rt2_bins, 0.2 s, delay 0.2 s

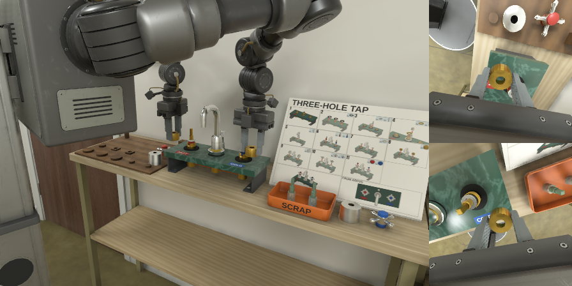R 507 -158 128, 0 0 -100, 23 -97 0, 38. L 410 116 128, 0 0 -100, 94 34 0, 38. Base. Camera -148 -742 434, 62 72 -31, 76 -65 1

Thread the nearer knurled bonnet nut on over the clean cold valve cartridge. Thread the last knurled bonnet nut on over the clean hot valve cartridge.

0 136 146 144 128 128 128 255 145 120 144 128 128 128 189 128 128 128
